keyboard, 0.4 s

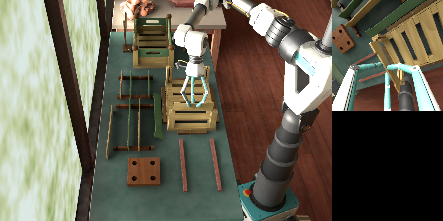R 149 1168 1217, 1 97 -26, 84 13 53, 17, tips 0 -19 199, 4 2 194, -18 10 199. Base. Camera 1328, 2 71 71, 100 -2 0

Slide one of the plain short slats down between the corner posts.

> f7 x3
